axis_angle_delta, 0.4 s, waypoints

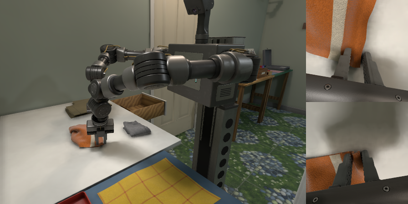R 542 -263 794, 6 -1 -100, -99 16 -6, 19. L 570 -49 796, -1 -32 -95, -98 20 -6, 23. Base. Camera 686 685 1235, -45 -83 -33, -88 47 0

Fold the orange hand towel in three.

right position: 0.8 -0.2 -0.4; rotation: 0.07 1.00 0.05 0.5; gripper: 0.7
left position: 0.8 -0.2 -0.3; rotation: 0.65 0.57 0.50 0.5; gripper: 0.7
base: 0.0 0.0 0.0
